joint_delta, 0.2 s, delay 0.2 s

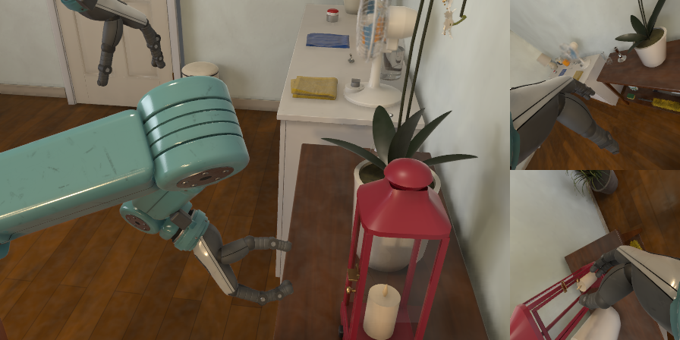R joints -51 137 25 131 47 -91 -53, 444 -429 199, 72 -70 0, -25 -25 -94, 50, tips 15 14 125, 24 80 126, 6 79 126. L joints 128 0 -82 83 82 -97 82, 467 -72 421, 0 0 -100, -100 0 0, 96, tips 15 12 123, 21 -106 124, 4 -106 125. Torso joints 299. Camera -4 -759 713, 64 56 -52, 65 -76 0

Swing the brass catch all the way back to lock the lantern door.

done
